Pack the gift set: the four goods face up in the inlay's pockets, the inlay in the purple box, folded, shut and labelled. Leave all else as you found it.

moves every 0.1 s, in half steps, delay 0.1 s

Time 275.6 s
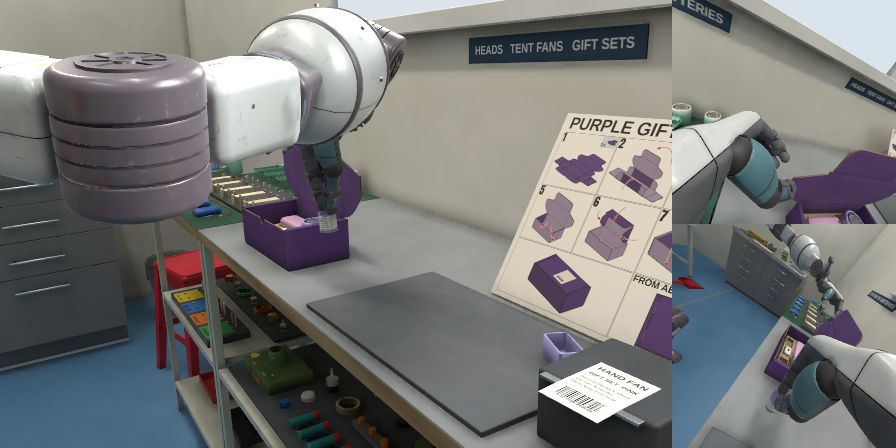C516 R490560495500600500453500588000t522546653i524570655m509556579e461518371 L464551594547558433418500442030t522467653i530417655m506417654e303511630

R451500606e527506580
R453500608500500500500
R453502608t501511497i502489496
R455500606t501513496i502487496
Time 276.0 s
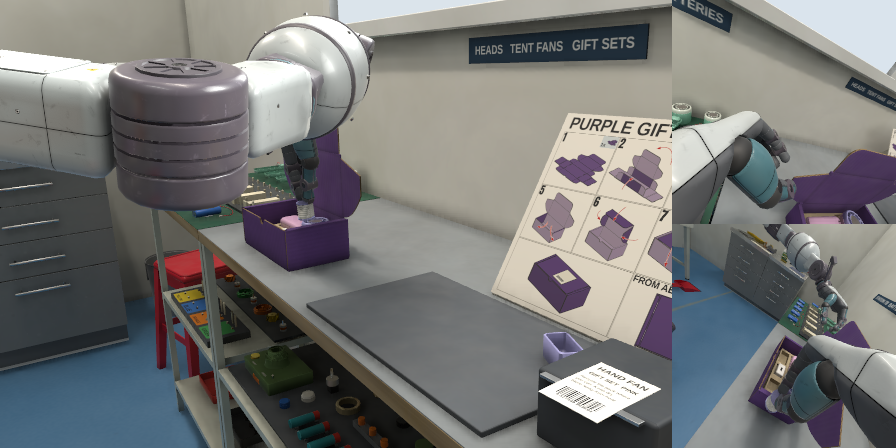C516 R481560516500600500453500588000t522546653i524570655m509556579e467519388 L464551594547558433418500442030t522467653i530417655m506417654e303511630

R466516579t501515495i502486495e511508561
R482532546t502517494i503484494
R495530514t501518494i503482493
Rt501517494i503483493
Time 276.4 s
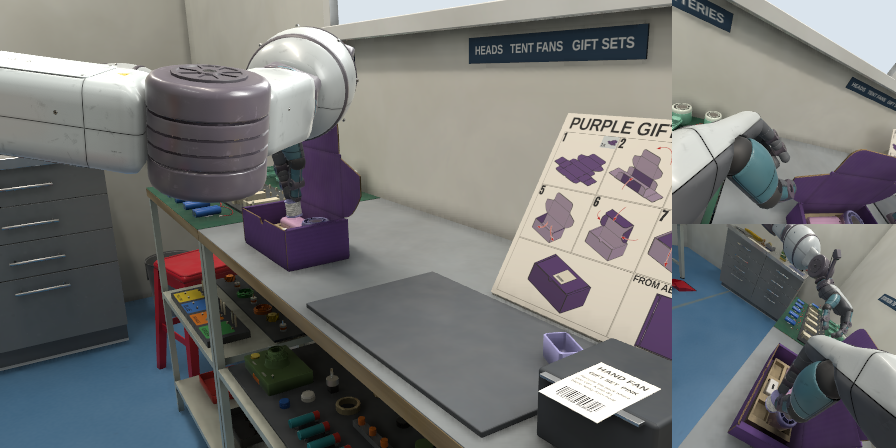C516 R476564528500600499453501588000t522546653i524570655m509556579e468521397 L464551594547558433418500442030t522467653i530417655m506417654e303511630

Rt501511496i502489496
Rt501509497i502492497
hold
hold
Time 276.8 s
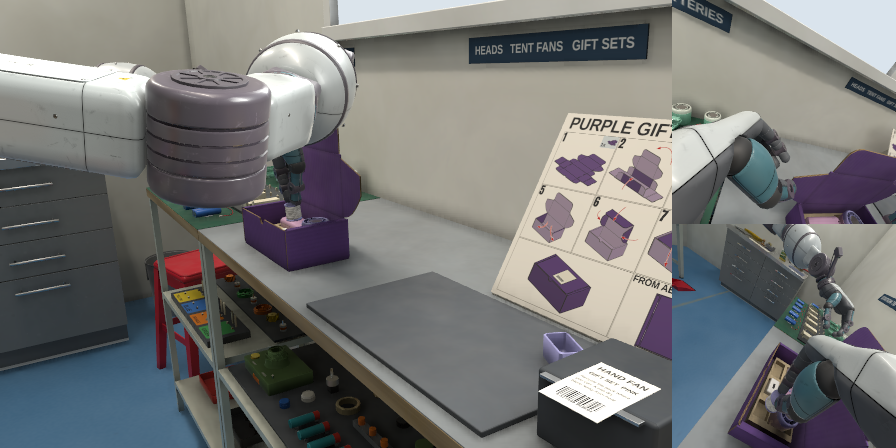C516 R476565528500600500453500588000t522546653i525570655m509556579e468522397 L464551594547558433418500442030t522467653i530417655m506417654e303511630

Ri501491497
hold
hold
hold
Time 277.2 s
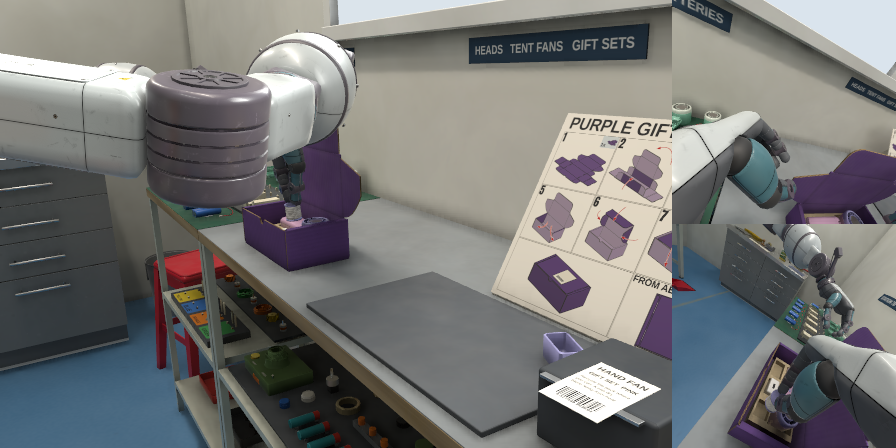C516 R476565528500600500453500588000t522546653i525570655m509556579e468522397 L464551594547558433418500442030t522467653i530417655m506417654e303511630

R500518500
R500538502500498502500
R500550502500498504500
R502546502
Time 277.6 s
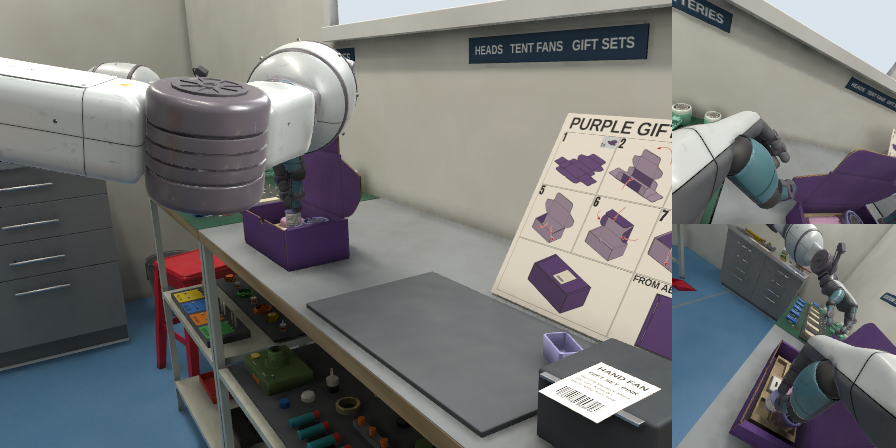C516 R476570528499600500452499588000t522546653i525570655m509556579e468523397 L464551594547558433418500442030t522467653i530417655m506417654e303511630

R502528500500500502500
hold
R500500500
hold
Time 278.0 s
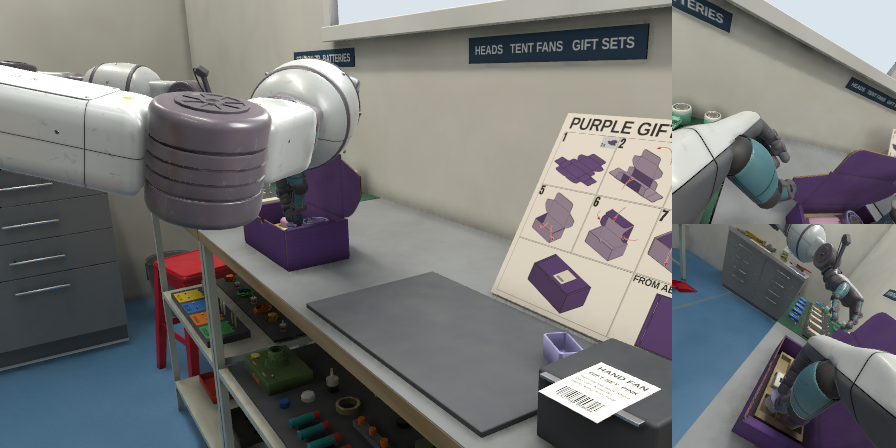C516 R476575528498600500452499588000t522546653i525570655m509556579e467527398 L464551594547558433418500442030t522467653i530417655m506417654e303511630

hold
hold
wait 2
R494500504493502489500e504480506
R487502507486502475500
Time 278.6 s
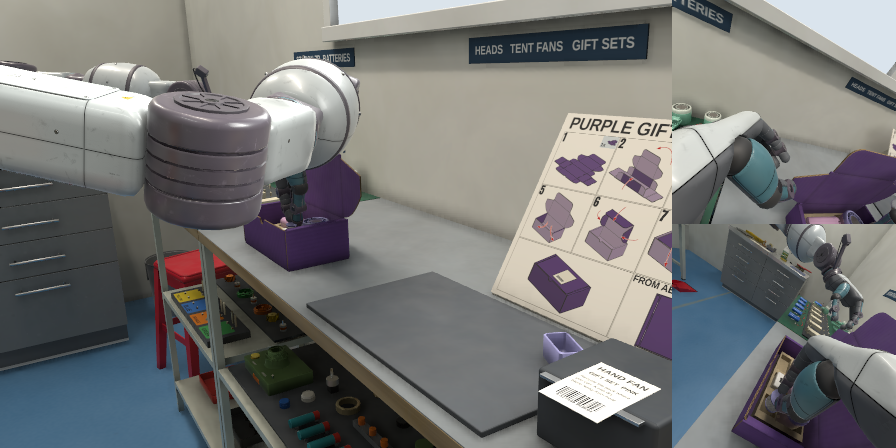C516 R476575528498600500452499588000t522546653i525570655m509556579e467527398 L464551594547558433418500442030t522467653i530417655m506417654e303511630

R481502512481500467500t500510497i501490497
R481504510481500469500t501512496i502488496
R487506507486502477500t501514495i502486495
R492508505493502487500t501515495i502485494
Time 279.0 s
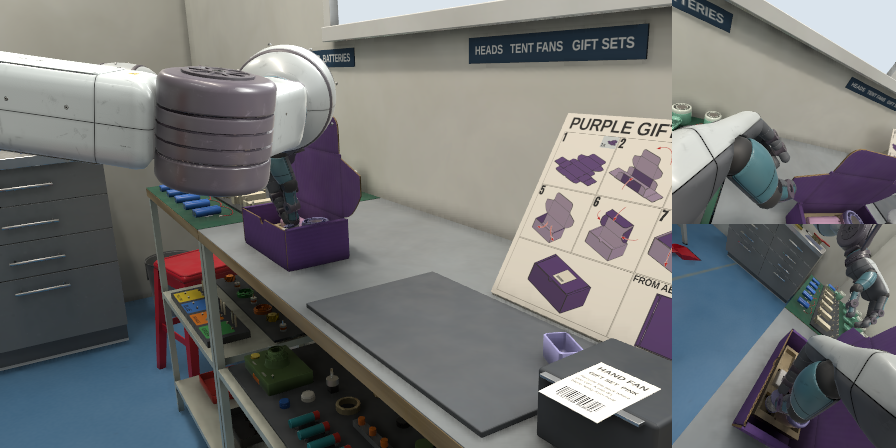C516 R473576530520597487455521587000t522546653i525570655m509556579e469520403 L464551594547558433418500442030t522467653i530417655m506417654e303511629

R496510502498500494500t501513496i502486495
R496506502t501509497i502491497
R498504500503500508500
R504502498505500516500
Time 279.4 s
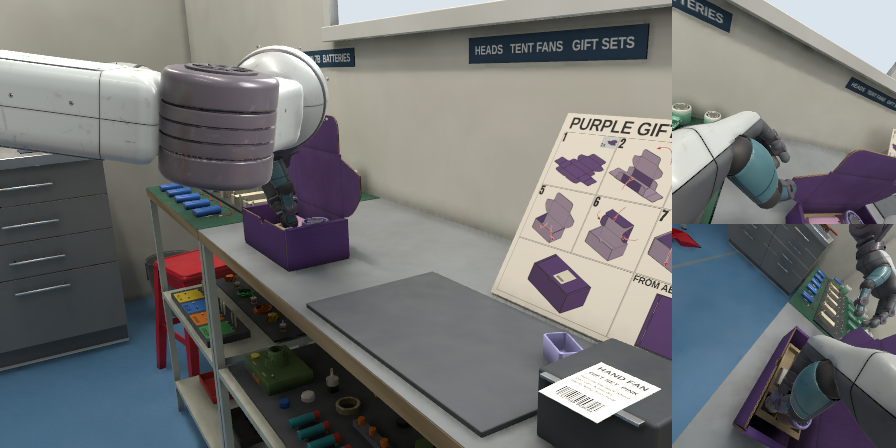C516 R473577530521597486455522587000t522546653i525570655m509556579e469520404 L464551594547558433418500442030t522467653i530417655m506417654e303511629

R514502495510500525500i501491497e495518484
R519504492513500531500e494522480
R521506492513500533500t501510497i501490497
R519506492512500529500t501512497i502488496
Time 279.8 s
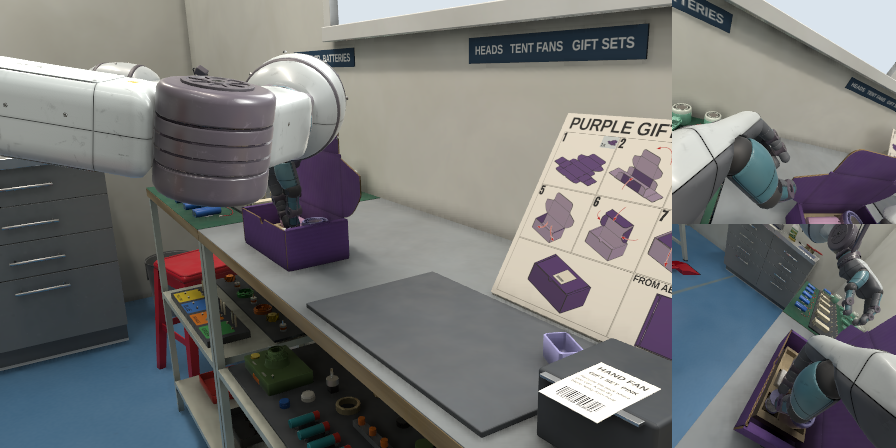C516 R475578529502600494453506588000t522546653i524570655m509556579e468525401 L464551594547558433418500442030t522467653i530417655m506417654e303511630

R512508495508500519500t501513496i502486495
R506512498t501512497i502488496
R500510500t500509497i501491497
hold
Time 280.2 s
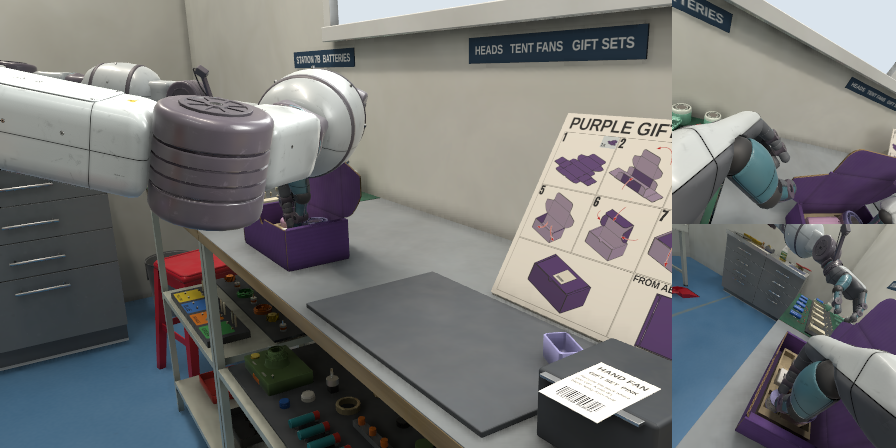C516 R476580528493600497452499588000t522546653i524570655m509556579e467528400 L464551594547558433418500442030t522467653i530417655m506417654e303511630

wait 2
Rt501507498i501493498m500499501
Rt500502499i500498499m500499506
Rt500496500i499504500m500499510
Rt500493500i499507500m500499511
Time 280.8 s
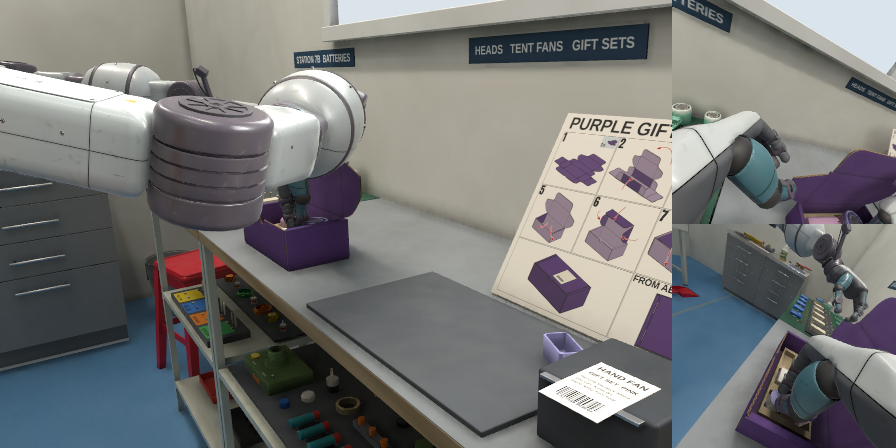C516 R476580528493600497453499588000t521546653i524570655m509555582e467528400 L464551594547558433418500442030t522467653i530417655m506417654e303511630

Rt500493500i499507500
Rt500496500m500499504
Ri500501500m500500503
hold
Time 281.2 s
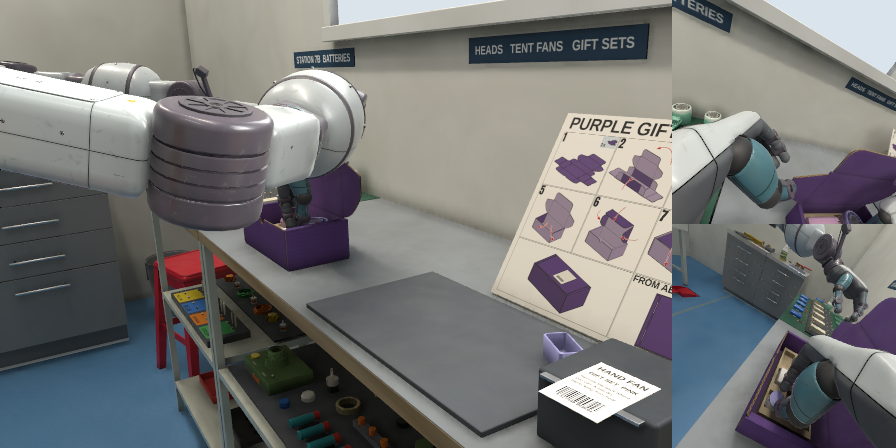C516 R476580528493600497453499588005t521540653i524577655m509554591e467528400 L464551594547558433418500442030t522467653i530417655m506417654e303511630

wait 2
R500474500t500497500i499503500
R502452496t500493500i499507500
R510444479t500490500i499510500
R516460454500502500500t500491500i499509500e499476460
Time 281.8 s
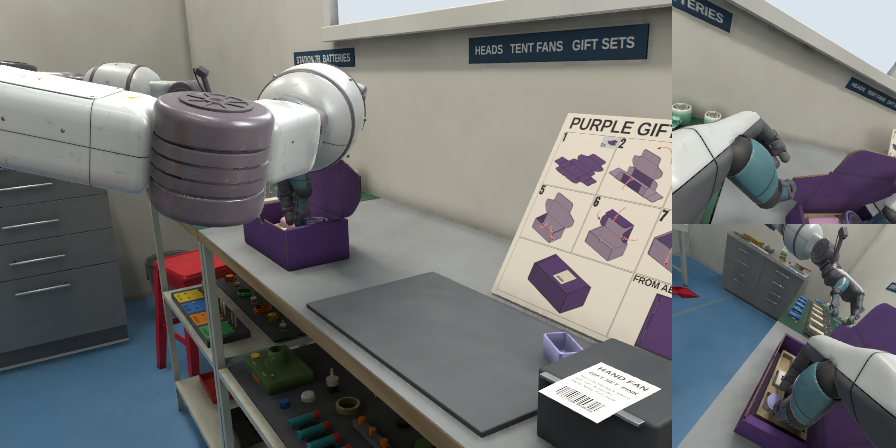C516 R477575528494600497453499588009t521537653i523579655m509554593e468526400 L464551594547558433418500442030t522467653i530417655m506417654e303511630

R532476423500506500500e492478430
R542486400500508500500e485484413
R547496388500508500500e478490405
R547496390500506500500e474492408
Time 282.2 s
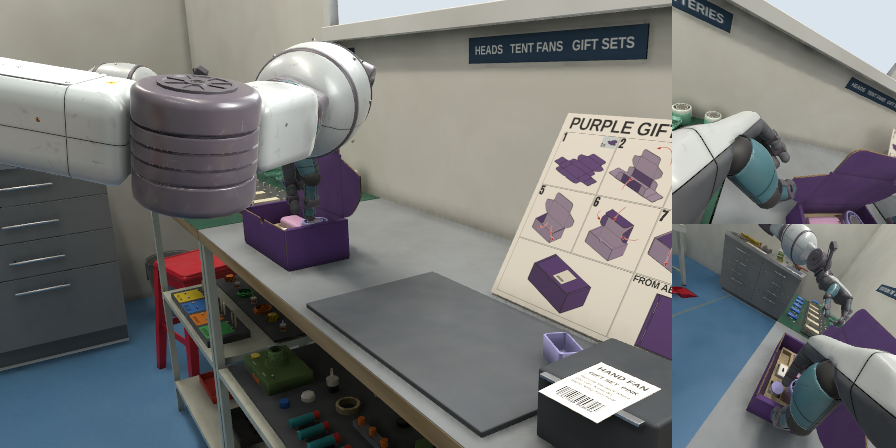C516 R483569512494600498456499590022t521528653i522588655m509554593e465522383 L464551594547558433418500442030t522467653i530417655m506417654e303511629

R549496392500506498500e473488412
R549498394500508500500e473488422
R558498399500510498500e474486432
R566504402498510498500e475490442
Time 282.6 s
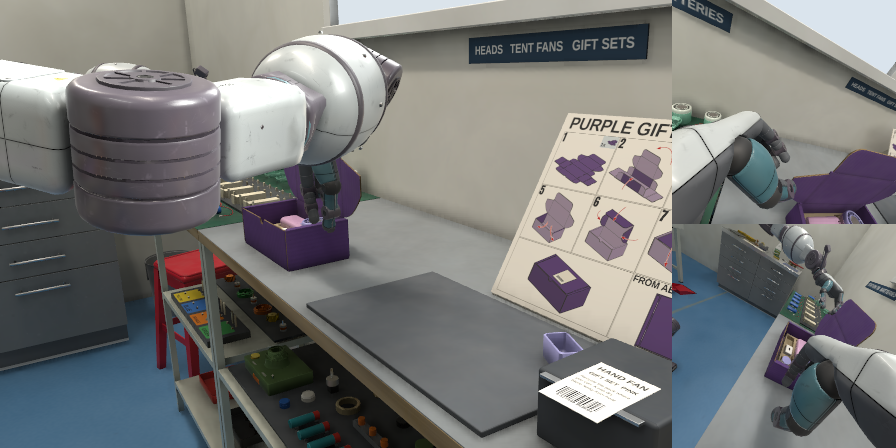C516 R491568493495600499460499592023t521528653i522588655m509554593e460520370 L464551594547558433418500442030t522467653i530417655m506417654e303511629

R575504409498510498500e480490455
R581508413498510500500e483492465
R583508417500512498500e486494471
R583508417500512498500e486494473
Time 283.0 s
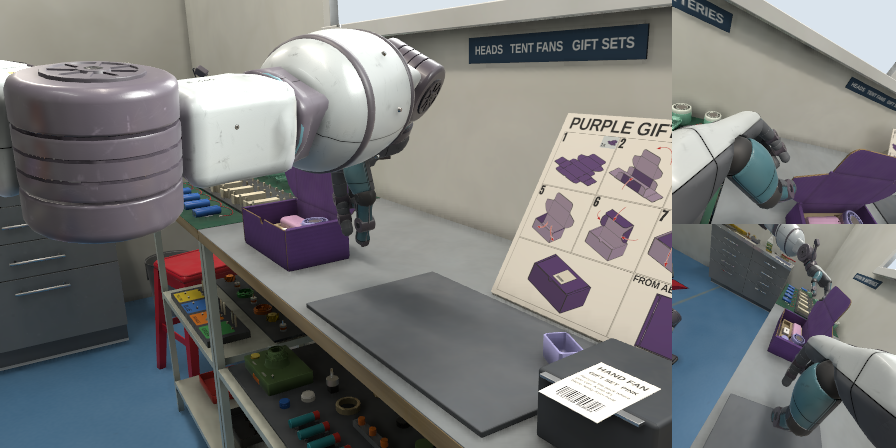C516 R505569474495600499467500594023t521528653i522588655m509554593e456518360 L464551594547558433418500442030t522467653i530417655m506417654e303511629

R583510413500512498500e490496481
R583508415500512498500e493496487
R585508417500512496500e497494492
R585508417498512496500
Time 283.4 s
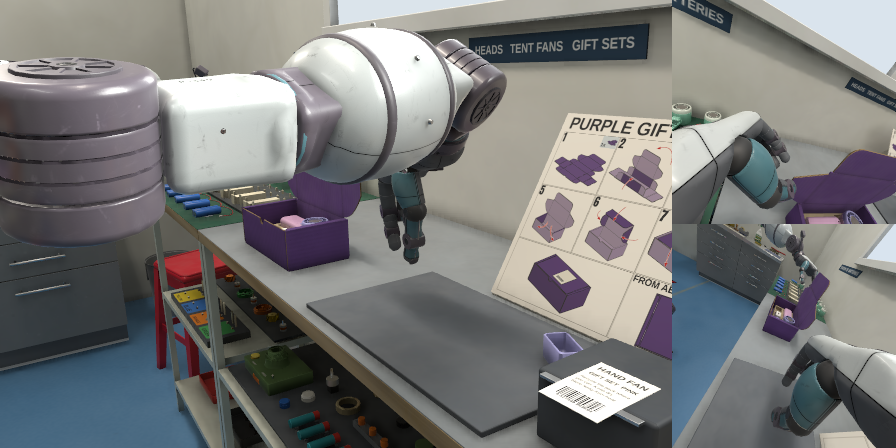C516 R522571456496600500475499597023t521528653i522588655m509554593e454518356 L464551594547558433418500442030t522467653i530417655m506417654e303511629

R585508415498512496500
R583508415500512498500
R583510415500512498500e509496515
R583510417500512496500
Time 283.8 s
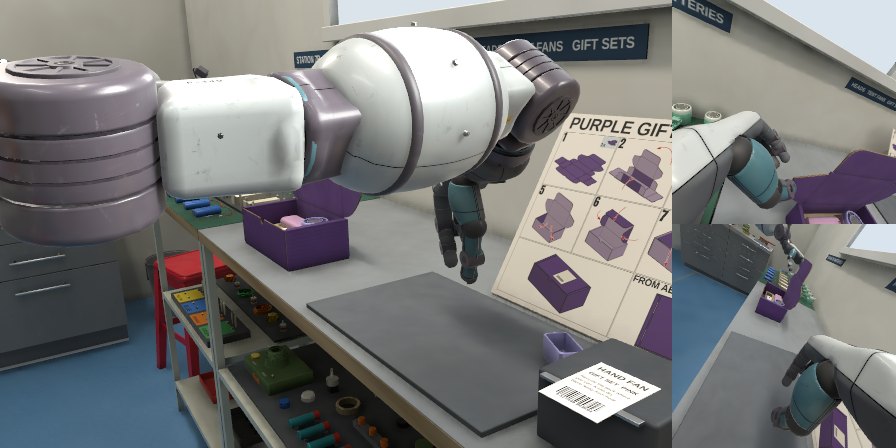C516 R539573439497600500483500598023t521528653i522588655m509554593e454518356 L464551594547558433418500442030t522467653i530417655m506417654e303511630

R585508417498512496500
R584508419498512496500
R585508417498512496500
R580508423498510496500
